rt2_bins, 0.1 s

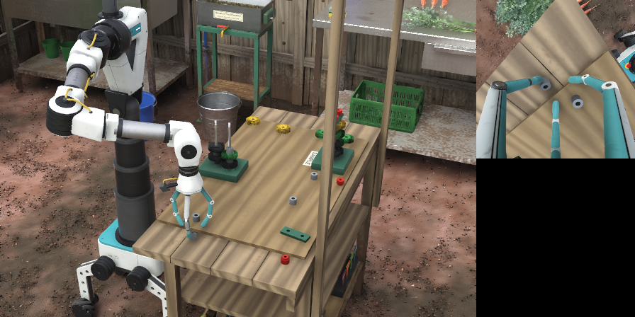R 508 -466 29, 0 0 -100, -29 96 0, 64, tips 0 -39 200, 33 19 199, -33 19 199. Base. Camera 1331 -1991 1290, -34 79 -51, 92 40 0

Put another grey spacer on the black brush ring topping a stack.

0 128 125 127 128 128 128 161 128 128 128 128 128 128 128 128 128 128 128 128
